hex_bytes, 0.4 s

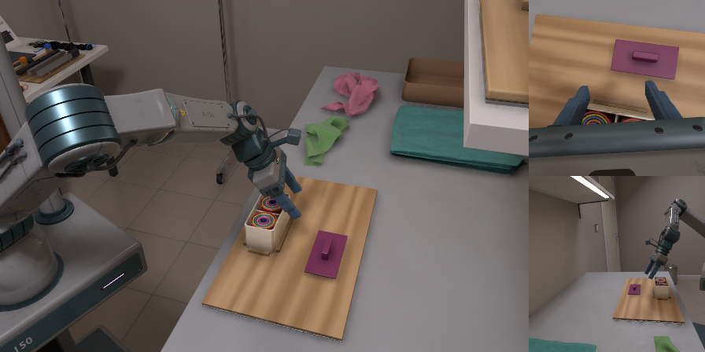R 41 641 790, 52 86 -1, -8 4 -100, 72. Camera 761, -2 59 81, 100 4 0

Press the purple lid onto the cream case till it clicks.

94594D9067714DC95B580
